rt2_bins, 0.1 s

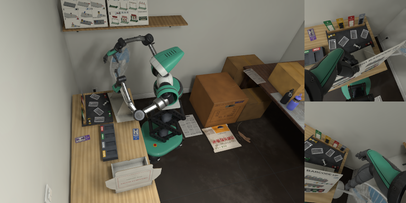R 531 -172 437, 0 0 -100, 100 0 0, 96, tips 15 -12 123, 21 106 124, 4 106 125, -13 107 122, -28 104 102. L 465 14 282, -36 -56 -75, -86 -12 50, 0, tips 15 -39 124, 22 -51 125, 4 -52 124, -12 -51 122, -28 -49 109. Base. Camera 404 1433 1553, -13 -69 -71, -99 11 7

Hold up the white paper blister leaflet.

0 128 128 128 128 128 128 0 128 128 128 128 128 128 128 128 128 128 128 128 128 128 128 118 143 133 128 128 128 255 128 128 128 128 128 128 128 128 128 128 128 128 128 128 128 128 128 128
